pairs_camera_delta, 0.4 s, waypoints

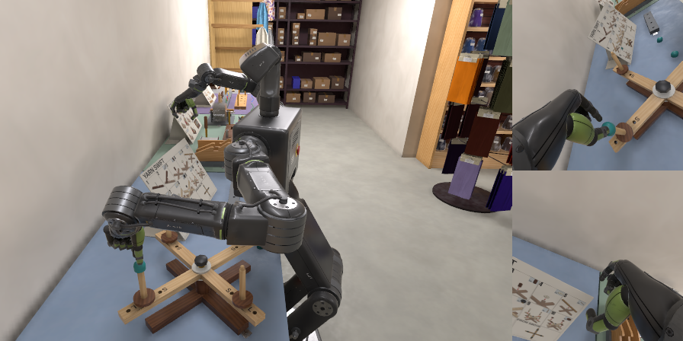R -313 -229 1440, -2 91 41, -96 -13 23, 39, tips 15 10 115, 15 84 115, 6 43 74, -10 41 66, -21 39 60. L -289 204 788, -2 91 42, 49 37 -79, 5, tips 20 -30 126, 16 -58 125, 6 -44 74, -10 -40 66, -21 -39 60. Base. Camera 772, 1 -91 -42

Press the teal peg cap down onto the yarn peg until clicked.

R: position x=+0 y=+0 z=+0 rotation rx=+0.0 ry=+0.0 rz=+0.0 grip=+1 thumb thumb_x=+0 thumb_y=+1 thumb_z=-1 index index_x=+0 index_y=+0 index_z=+0 middle middle_x=+0 middle_y=+0 middle_z=+0 little little_x=+0 little_y=+0 little_z=+0 | L: position x=+0 y=-4 z=-1 rotation rx=+0.2 ry=+0.0 rz=+0.0 grip=-4 thumb thumb_x=-4 thumb_y=-4 thumb_z=-1 index index_x=+0 index_y=+0 index_z=+0 middle middle_x=+0 middle_y=+0 middle_z=+0 ring ring_x=+0 ring_y=+0 ring_z=+1 little little_x=+0 little_y=+0 little_z=-1 | base forward=+0 left=+0 turn_left=+0.0
